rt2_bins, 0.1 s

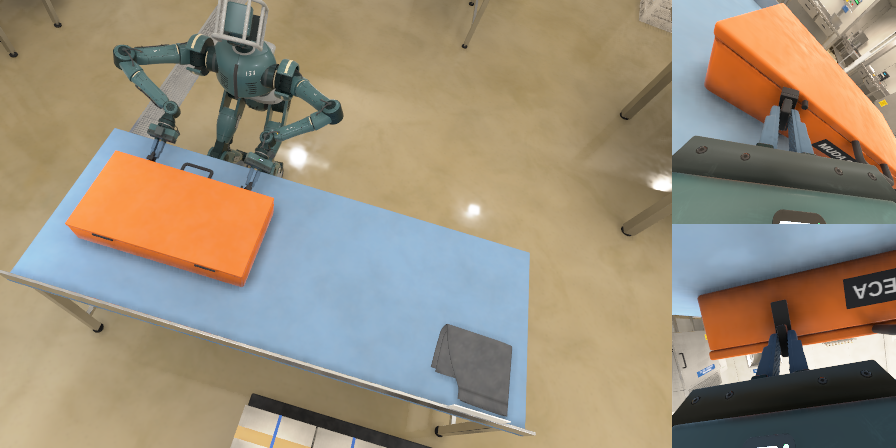R 582 -202 101, 92 -2 -38, 1 100 -3, 12. L 587 221 100, 93 -6 -36, 11 -90 43, 14. Base. Camera 1520 620 1599, -50 0 -87, -24 96 14

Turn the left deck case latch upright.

0 128 128 128 128 128 128 235 128 126 129 137 128 125 232 128 128 128
